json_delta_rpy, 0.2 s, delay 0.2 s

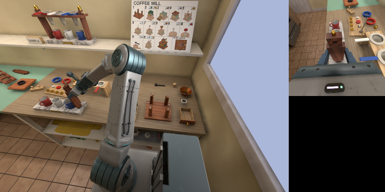R 476 -381 1025, 79 0 -61, -1 -100 -2, 49. Base. Head -83 46. Camera -68 71 1533, 9 -69 -72, -99 -12 0

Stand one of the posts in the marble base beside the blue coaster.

{"arm": {"position": {"x": -0.5, "y": -0.1, "z": -3.0}, "grip": 0.36}}
